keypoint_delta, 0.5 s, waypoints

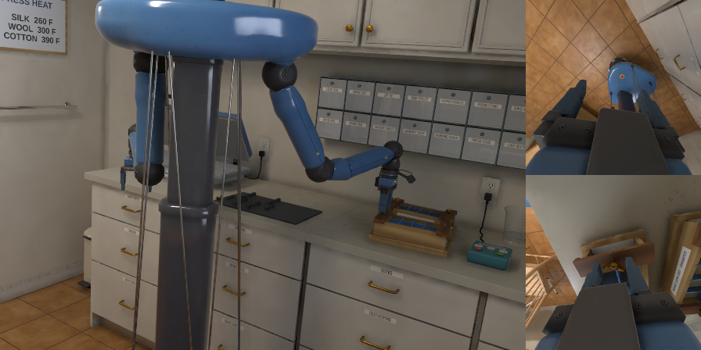R 509 471 1794, 0 100 0, 49 0 87, 44. L -465 499 1887, 0 100 0, 99 0 11, 94. Base. Camera 591, 2 21 98, 100 -9 0

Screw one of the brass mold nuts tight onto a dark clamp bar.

R501500500542500492456500506 L500499500500500500500501500 B500500500
